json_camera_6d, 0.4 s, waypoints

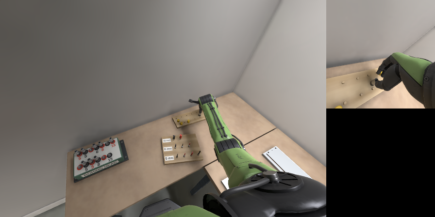R 266 10 891, 1 64 76, 45 -69 57, 19, tips 15 30 124, 24 64 125, 6 64 125, -10 40 66. Base. Head -17 49. Camera 755, 0 -66 -75
{"arm": {"position": [0.266, 0.010, 0.891], "rotation": [-0.893, -0.336, 0.300, 0.450, -0.687, 0.571], "gripper": 0.019, "thumb": [0.015, 0.030, 0.124], "index": [0.024, 0.064, 0.125], "middle": [0.006, 0.064, 0.125], "ring": [-0.010, 0.040, 0.066]}, "base": [0.000, 0.000, 0.000], "head": [-0.300, 0.850]}

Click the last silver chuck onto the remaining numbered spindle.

{"arm": {"position": [0.267, 0.031, 0.912], "rotation": [-0.907, -0.315, 0.279, 0.421, -0.700, 0.578], "gripper": 0.019, "thumb": [0.015, 0.030, 0.124], "index": [0.024, 0.064, 0.125], "middle": [0.006, 0.064, 0.125], "ring": [-0.010, 0.040, 0.066]}, "base": [0.000, 0.000, 0.000], "head": [-0.297, 0.850]}
